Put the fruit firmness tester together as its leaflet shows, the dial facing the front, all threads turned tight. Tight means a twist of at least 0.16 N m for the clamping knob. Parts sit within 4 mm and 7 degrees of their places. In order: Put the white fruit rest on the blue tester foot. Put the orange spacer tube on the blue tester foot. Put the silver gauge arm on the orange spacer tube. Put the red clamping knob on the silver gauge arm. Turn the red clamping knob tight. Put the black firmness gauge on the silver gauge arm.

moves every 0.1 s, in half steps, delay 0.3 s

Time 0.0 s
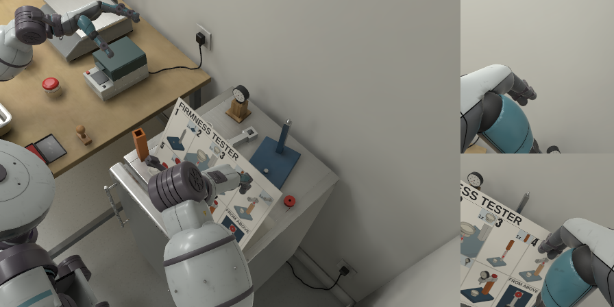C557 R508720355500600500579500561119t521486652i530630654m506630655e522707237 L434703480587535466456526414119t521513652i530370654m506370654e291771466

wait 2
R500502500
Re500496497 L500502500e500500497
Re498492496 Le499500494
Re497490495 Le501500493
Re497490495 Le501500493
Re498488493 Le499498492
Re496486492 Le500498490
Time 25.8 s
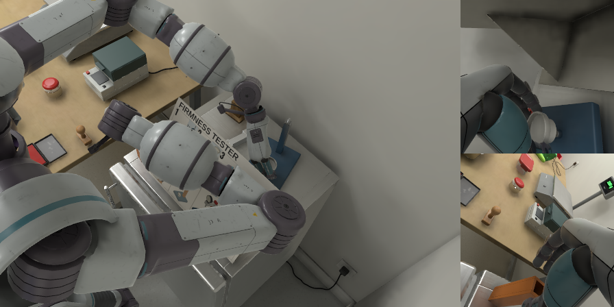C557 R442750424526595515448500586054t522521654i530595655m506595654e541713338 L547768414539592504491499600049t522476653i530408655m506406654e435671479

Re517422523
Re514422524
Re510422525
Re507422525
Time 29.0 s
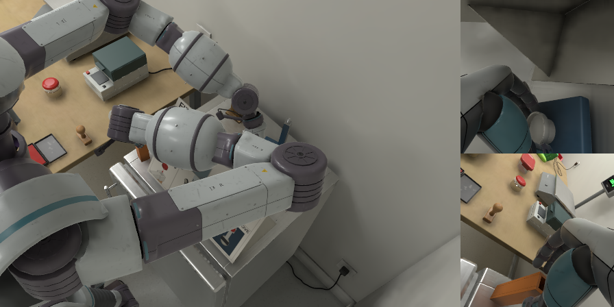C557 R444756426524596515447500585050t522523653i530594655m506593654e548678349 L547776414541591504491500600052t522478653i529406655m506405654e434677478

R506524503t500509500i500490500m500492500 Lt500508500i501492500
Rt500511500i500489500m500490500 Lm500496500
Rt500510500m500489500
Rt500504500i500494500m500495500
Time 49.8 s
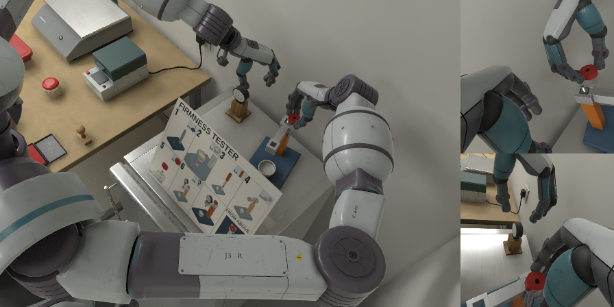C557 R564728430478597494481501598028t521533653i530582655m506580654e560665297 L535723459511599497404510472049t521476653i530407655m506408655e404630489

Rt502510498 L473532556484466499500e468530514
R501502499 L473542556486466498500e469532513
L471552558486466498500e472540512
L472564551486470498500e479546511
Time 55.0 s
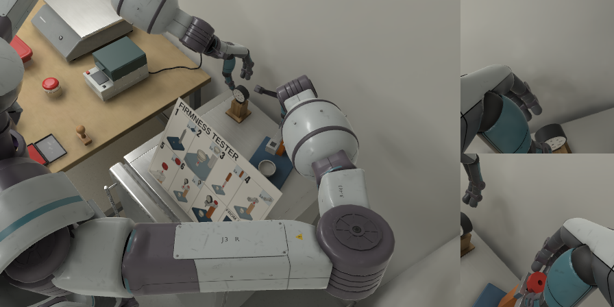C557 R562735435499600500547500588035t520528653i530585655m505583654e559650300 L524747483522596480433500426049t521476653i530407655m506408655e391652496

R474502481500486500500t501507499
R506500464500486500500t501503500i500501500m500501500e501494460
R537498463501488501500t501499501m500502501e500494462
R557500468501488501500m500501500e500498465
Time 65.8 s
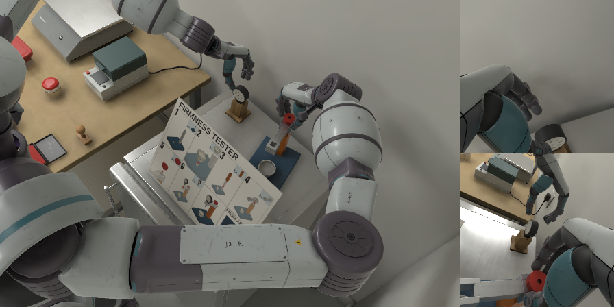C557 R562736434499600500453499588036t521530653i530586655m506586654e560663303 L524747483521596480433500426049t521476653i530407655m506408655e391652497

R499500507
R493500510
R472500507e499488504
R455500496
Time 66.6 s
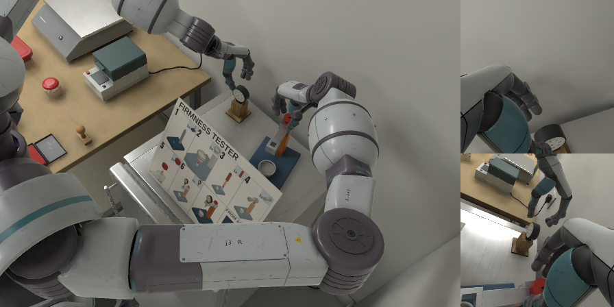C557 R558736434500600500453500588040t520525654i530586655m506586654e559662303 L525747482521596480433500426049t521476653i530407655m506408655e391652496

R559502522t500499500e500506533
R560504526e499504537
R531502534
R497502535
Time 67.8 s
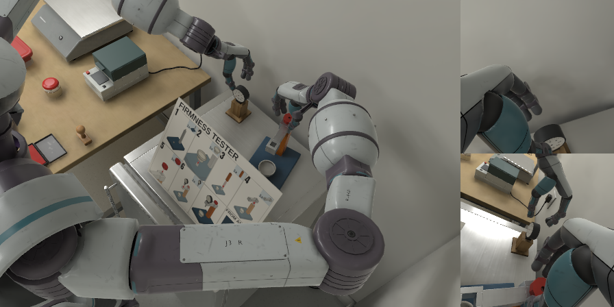C557 R558737434500600500453500588041t520525653i530586655m506586654e560662303 L524747482521596480433500426049t521476653i530407655m506408655e391652497

R559502522t499499500e499506534
R559502525t499498500
R531500534
R497502535
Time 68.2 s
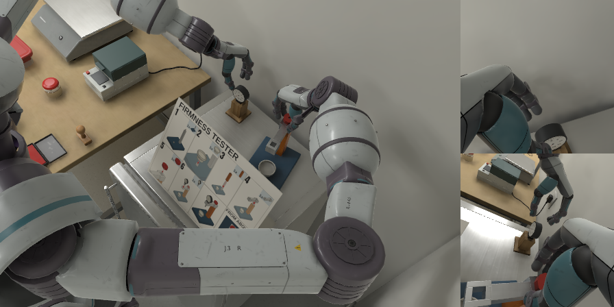C557 R561736432500600501453499588035t523532653i530586655m506588655e560663301 L524747482522596480433500426049t521476653i530407655m506408655e391652497

R469500513
R457498482e502486474
R445498474e501484466
R440498480e502486474
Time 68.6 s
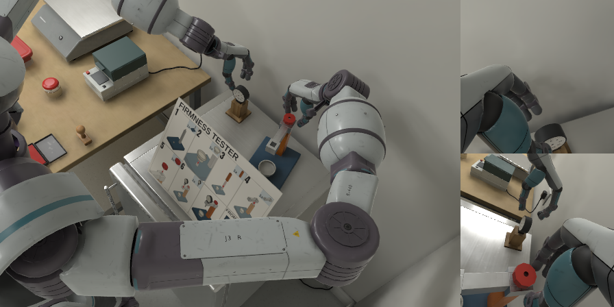C557 R567737438499600500453499588036t522530653i530586655m506586654e559664308 L524748482521596480433500426049t521476653i530407655m506408655e391652496

R462500476t504506499
R499502469t503507499
R531502485t501502500
R548500507
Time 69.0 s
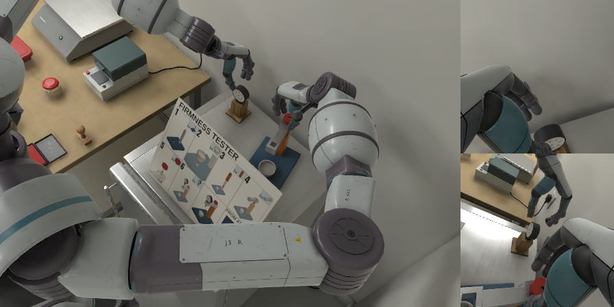C557 R558736434500600501453499588041t520525654i530586655m506586654e560662303 L525747482521596480433500426049t521476653i530407655m506408655e391652496

R559502522t499499500
R560502526t499499500e499504537
R531502534
R497502535
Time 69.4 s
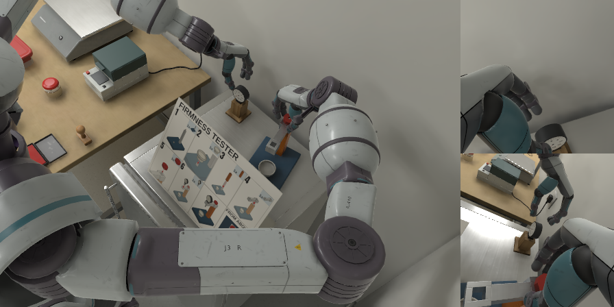C557 R561737432500600501453499588036t522531653i530586655m506588655e560663301 L524747482522596480433500426049t521476653i530407655m506408655e391652497

R468500511
R461498480
R473498470
R488502478t504503500
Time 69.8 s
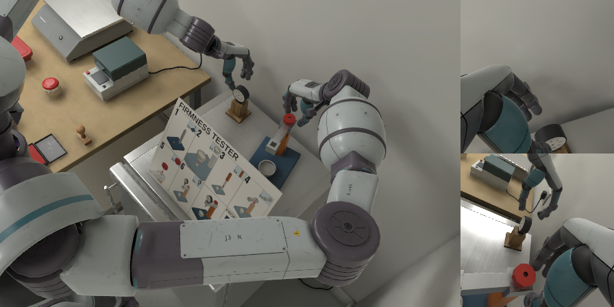C557 R567737438499600500453499588036t521530653i530586655m506586654e559664308 L524747483521596480433500426049t521476653i530407655m506408655e391652497

hold
Rt502503500
Rt501501500
R500500500t500501500
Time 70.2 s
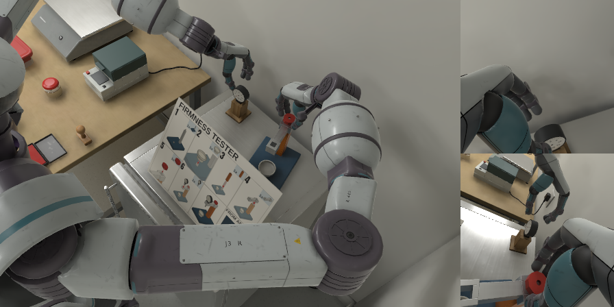C557 R562737434500600501453499588038t520528653i530586655m506586654e560663304 L524747482521596480433500426049t521476653i530407655m506408655e391652497

Ri500499500m500498500
R501500499i500495500m500495500
Rm500499500
R501502501i500495500
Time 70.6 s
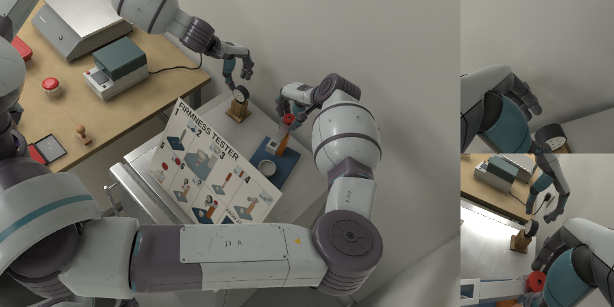C557 R562737434500600500453500588037t522529654i530586655m506586654e560663303 L524747483521596480433500426049t521476653i530407655m506408655e391652497

Ri500495500
Rt500512498i500494499m500495499
Rt501521495i500489497m500492498
Rt501519495i500491496m500493498
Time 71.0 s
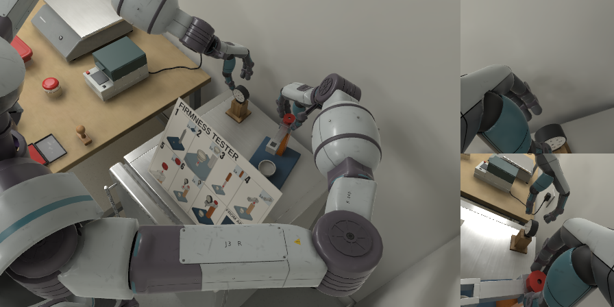C557 R562737434500600500453499588034t522529654i530581655m506584655e560664303 L524747483521596480433500426049t521476653i530407655m506408655e391652497

R500500500500502500500t501521495i499488496m501493498
R499500501500516500500t501523493i499486495m501492497e500482492
R499500501500532500500t501526493i499483495m501491497
R499498501500548500500t502529491i499482494m501490496
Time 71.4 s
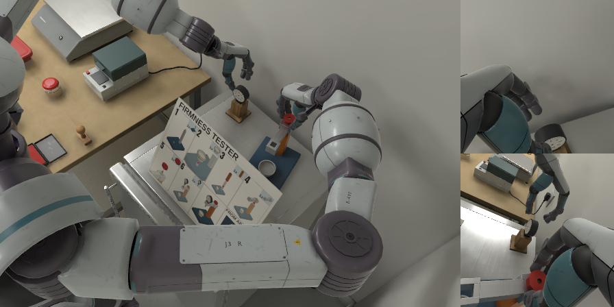C557 R563737434500600501454499589029t523532653i531581654m505583655e560664303 L524747482521596480433500426049t521476653i530407655m506408655e391652497

R499498504500558500500t503532489i499479493m501490496
R500498503500560500500t505529491i499482494m501491497e498442490
R500498503500556500500t507530490
R502500504500556500500t509532489i497481493m501490496e498478496
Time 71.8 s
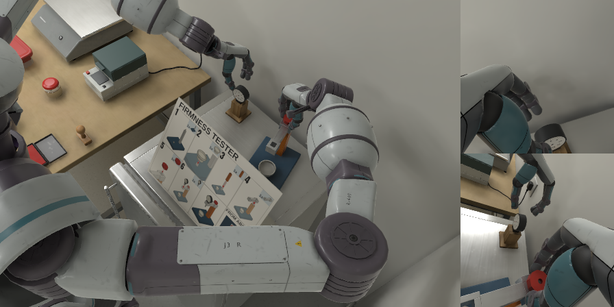C557 R562737434500600500478500597028t520533653i531580654m505581654e560659300 L524747482521596480433500426049t521476653i530407655m506408655e391652496

R504500504499560499500t510532489i497482493e501522493
R506500503499566499500t515535489i497480493m501486495e503554494
R510498504500570497500t520535489m501484495e501568501
R511498502500568497500t526536489e502556513
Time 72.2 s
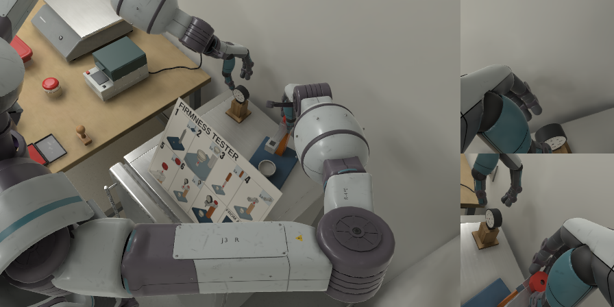C557 R561737434499600500517500599026t512533652i532577654m506583654e559650299 L524747483522596480433500426049t521476653i530407655m506408655e391652497

R513496498499564499500t532538489i496484494m500482495
R513496498496560499500t538538489i496485494m500481494
R511496497496556499500t541537489i496485494m500479493
R513498495496554499500t524534491i497485494m501480494
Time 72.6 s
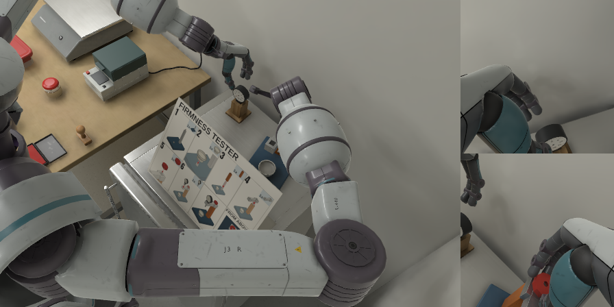C557 R561738436499600502555499584022t497535649i533571653m506584655e560662298 L524747483522596480433500426049t521476653i530407655m506408655e391652496

R506504497496550499500t499535487i498480492
R504504493496548499500t485526489m501480493e496498543
R505504488496542499500t485526488i499486494m501479492
Rt489524489
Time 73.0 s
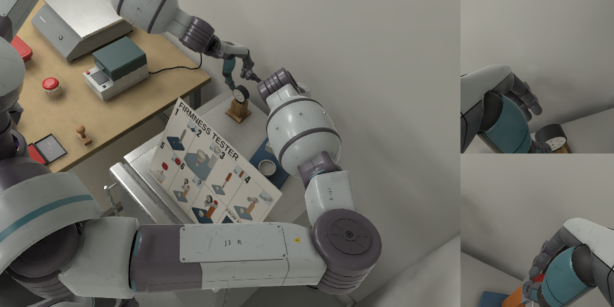C557 R562737436499600502580500560013t530544652i531570653m505584656e560664304 L524747483521596480433500426049t521476653i530407655m506408655e391652497

R509504484496512502500
Rt503526489i499496498m500477491
hold
Rt502520493i500497499m500483494
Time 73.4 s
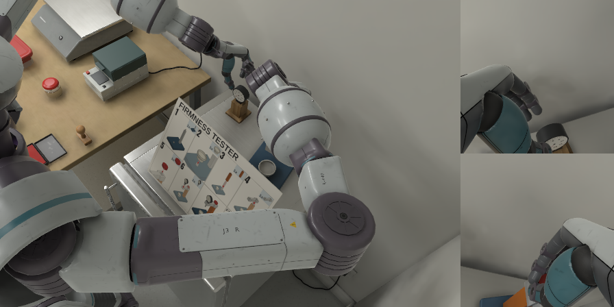C557 R561737437501600502590498543008t521545651i530559649m506587658e559664311 L524748483521596480433500426049t521476653i530407655m506408655e391652496

Rt499506498i500499499m500494498
Rt498499500i501500500m500501500
Rm499501500
Rt498499500i500501500m499501500
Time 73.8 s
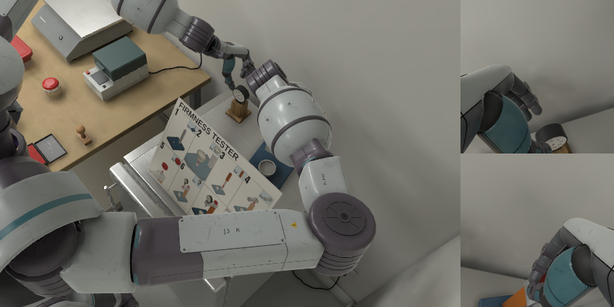C557 R561737437501600502591498542008t524545652i530559649m507587658e559664311 L524748483521596480433500426049t521476653i530407655m506408655e391652496

Ri500502500m499501500
Rt498498499i500504500m500502499
Rt498492500i500515503m499504498
Rt498485501i501527505m499505497
Rt499484501i500534506m499506497
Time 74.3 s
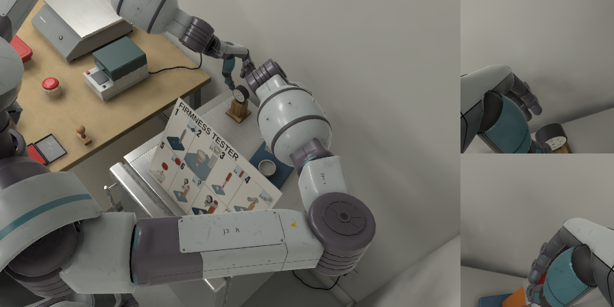C557 R561737437500600501591499541013t523542652i530560649m507590658e559664312 L524747483522596480433500426049t521476653i530407655m506408655e391652496

Rt500487501i499542505m499507497
Rt501491500i497527501m500505499
Rt501495501i499505501m500501501
Ri500493501m500498501
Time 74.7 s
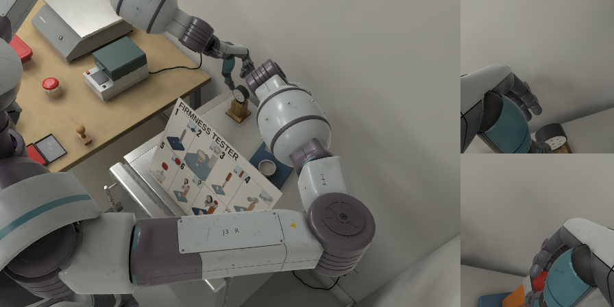C557 R561736436501600501591499541039t521529652i531581652m506595655e559664311 L524747483522596480433500426049t521476653i530407655m506408655e391652496

Ri501491501m500496501
hold
hold
hold
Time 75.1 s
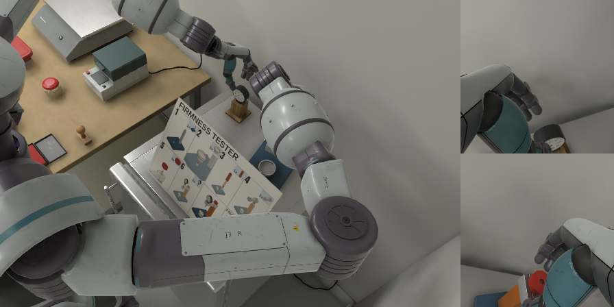C557 R563737435500600500592500540060t522520653i529601655m506599654e559664311 L525747482521596480433500426049t521476653i530407655m506408655e391652496

hold
R497500500500484500500t500501500i500497500m500498500
R496500502500466500500t500504500i500494500m500494500
R497500497500452500500e504494460
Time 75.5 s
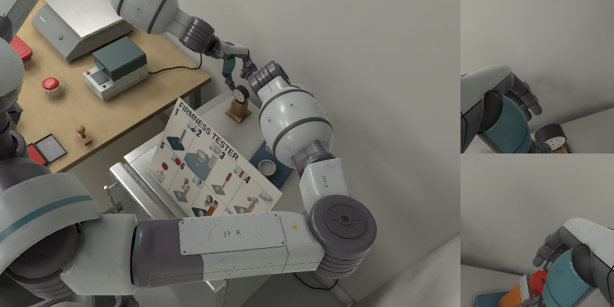C557 R562737435500600500591500540056t522520654i530597655m506596655e559664311 L524747482521596480433500426049t521476653i530407655m506408655e391652496

R500500497500446500500t500505500
R501500496501442501500t500506499i500495499m500498499
R501498499501440501500t500501500i500499500m500500499
R501498499501448501500t498501500e500492467
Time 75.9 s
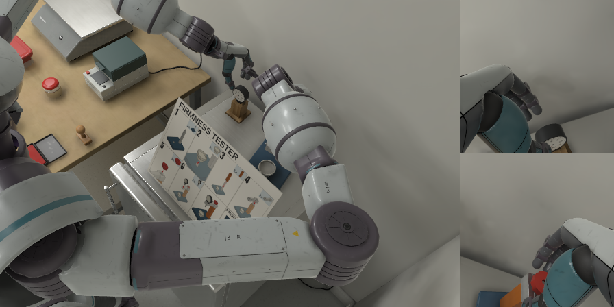C557 R562737435500600500582500558048t522523654i530591655m506591655e559664307 L524747483522596480433500426049t521476653i530407655m506408655e391652496

R504498498501458501500i500499500m500499500
R506500497501476501500t494505500i500495500m500496501
R508500497t493506500i500494500
Ri500495500m500495500
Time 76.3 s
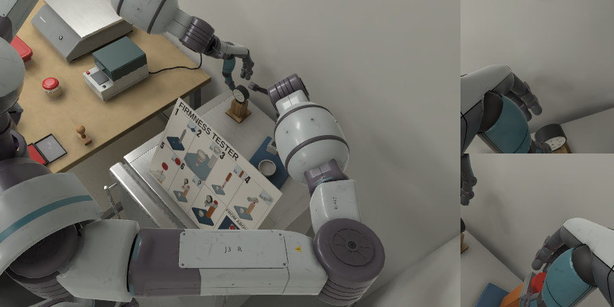C557 R561737435500600500553500585044t527525654i530589655m506590654e560663299 L524747483522596480433500426049t521476653i530407655m506408655e391652497

Rt492507499i500494500m500494500
Rt492507499i500494500m500499500
Rt492507499i500494500
R506502497500498497500t492506499i500494500
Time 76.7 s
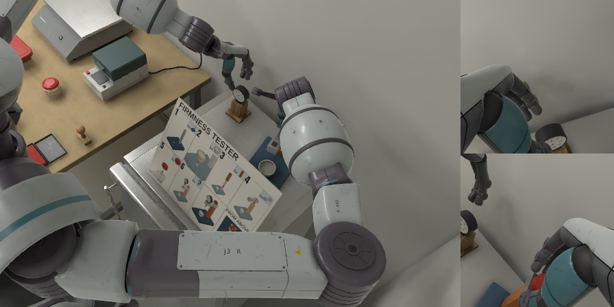C557 R561737435499600500544500590036t529528654i530583655m506586655e560663298 L524747482522596480433500426049t521476653i530407655m506408655e391652497

Rt492506499i500499499
Rt492506499i500499499
hold
Rt492505500i500499500
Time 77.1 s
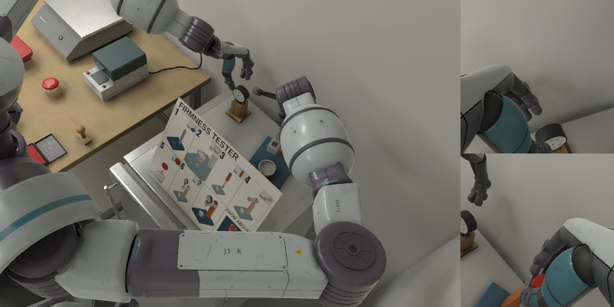C557 R561737435499600500544500590028t529533654i530578655m506585655e560663297 L524747483521596480433500426049t521476653i530407655m506408655e391652497

Rt492505500
Rt492505500
R508502497t492507499
Rt492508499
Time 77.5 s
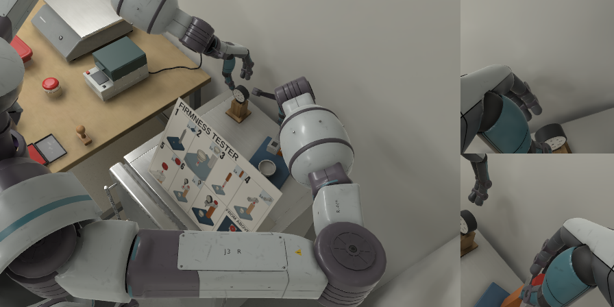C557 R561737435500600500544500590025t529537654i530579655m506586655e560663297 L524747483522596480433500426049t521476653i530407655m506408655e391652497

Rt492504498i500497499m500498499
Rt494515495i500490497m500494498
Rt495527490i499482494m500490497
Rt497535485i499476491m501488496
R507502498500502500500
R507502498499514501500
R507502498497528500500
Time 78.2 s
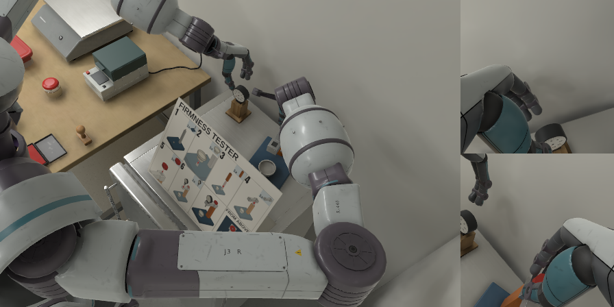C557 R561737435500600501544500590020t529541654i530578655m505584654e560663297 L524747483522596480433500426049t521476653i530407655m506408655e391652497

R507502498499538499500
R508502497499540499500e499498521
R508502497499540499500t501535485i499479492m500487495e498496526
R510502495497540500500e498496528
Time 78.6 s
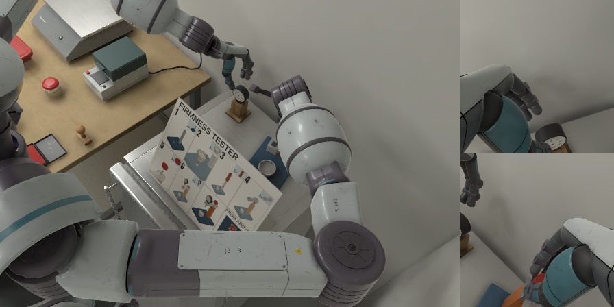C557 R561737435499600501554500584020t526541654i530578655m506585655e560663298 L524747483522596480433500426049t521476653i530407655m506408655e391652497

R510502495497542500500
R510502495497540500500t505535485
R511502494499528499500
R510502493t504535485i498480492m499485495
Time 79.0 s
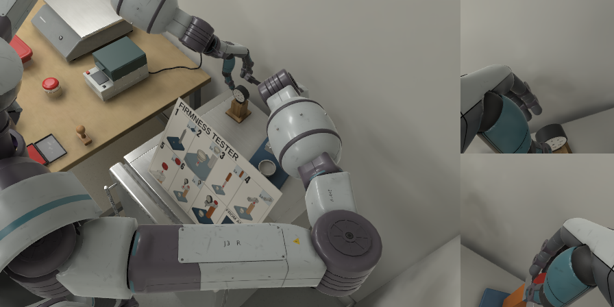C557 R561737436499600501574500567021t523541654i531576655m507587655e559663303 L524747483522596480433500426049t521476653i530407655m506408655e391652496

hold
hold
Rt505535486
Rt504523492i499490496m500490497
